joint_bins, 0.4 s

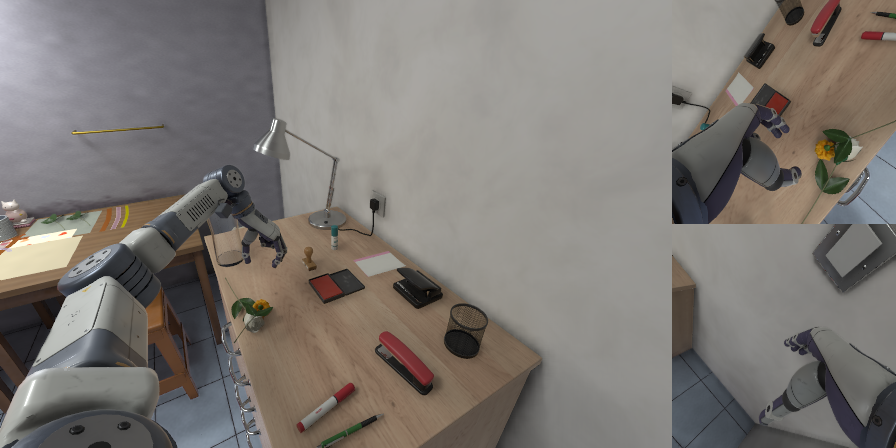R joints -16 128 18 113 98 -45 44, 529 -332 297, 0 0 -100, 100 0 0, 96, tips 15 -12 123, 21 106 124, 4 106 125, -13 107 122, -28 104 102. L joints 56 73 -37 55 95 -90 -63, 485 634 157, -17 11 -98, -73 65 20, 53, tips 15 -13 124, 24 -81 125, 7 -81 125, -10 -40 66, -22 -39 60. Torso joints 626. Head 41 28. Camera 119 60 606, 67 58 -46, 65 -76 0

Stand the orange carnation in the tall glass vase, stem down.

129 128 128 128 128 128 128 255 128 128 128 128 128 128 128 128 128 128 128 128 128 128 128 146 96 120 61 120 93 87 141 128 128 128 128 128 128 128 128 128 128 128 128 128 128 128 128 128 128
